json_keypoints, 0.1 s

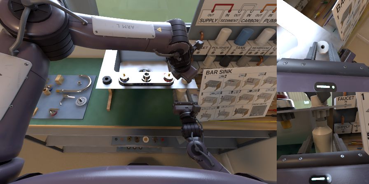R 505 -226 144, 100 0 1, 0 -100 0, 57. L 515 -224 241, 27 -46 -85, -86 -51 0, 30. Base. Head 0 53. Camera 130 -2 647, 60 0 -80, 0 -100 0
{"right": {"points": [384.9, -225.3, 142.9, 505.0, -187.1, 143.6, 504.7, -264.3, 143.7]}, "left": {"points": [482.5, -168.9, 342.6, 492.9, -236.5, 240.9, 536.4, -211.0, 240.8]}, "base": [0.0, 0.0, 0.000], "head": [0.001, 0.925]}

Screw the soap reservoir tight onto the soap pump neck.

{"right": {"points": [385.7, -223.5, 143.6, 506.5, -187.4, 144.3, 504.9, -264.6, 144.4]}, "left": {"points": [481.6, -169.4, 342.1, 504.3, -229.3, 240.2, 521.7, -219.2, 240.1]}, "base": [-0.1, 0.0, 0.000]}
